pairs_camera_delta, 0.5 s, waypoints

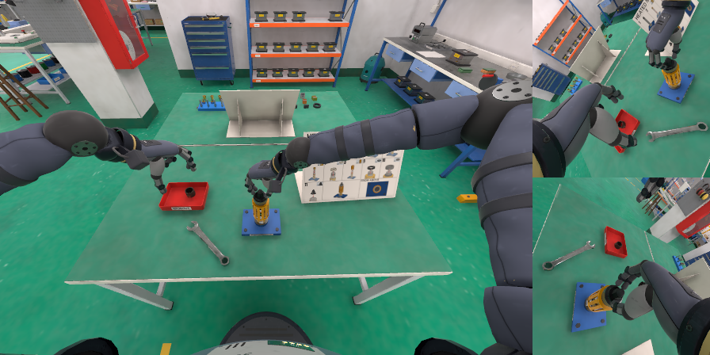R -19 48 602, 0 67 74, -89 -34 30, 30, tips 15 24 124, 24 69 125, 6 69 125, -10 40 66, -21 39 60. L -239 -1 502, 0 67 74, -49 64 -58, 80, tips 15 1 125, 24 -94 126, 6 -94 125, -10 -41 67, -21 -39 60. Base. Head 0 48. Camera 681, 0 -67 -74

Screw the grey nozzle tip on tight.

R: position x=+1 y=-1 z=+1 rotation rx=+0.0 ry=-20.5 rz=-22.8 grip=+1 thumb thumb_x=+0 thumb_y=+0 thumb_z=+0 middle middle_x=+0 middle_y=+0 middle_z=+0 ring ring_x=+0 ring_y=+0 ring_z=+0 little little_x=+0 little_y=+0 little_z=+0 | L: position x=+1 y=+0 z=+0 thumb thumb_x=+0 thumb_y=+0 thumb_z=+0 index index_x=+0 index_y=+0 index_z=+0 middle middle_x=+0 middle_y=+0 middle_z=+0 ring ring_x=+0 ring_y=+0 ring_z=+0 little little_x=+0 little_y=+0 little_z=+0 | base forward=+0 left=+0 turn_left=+0.0
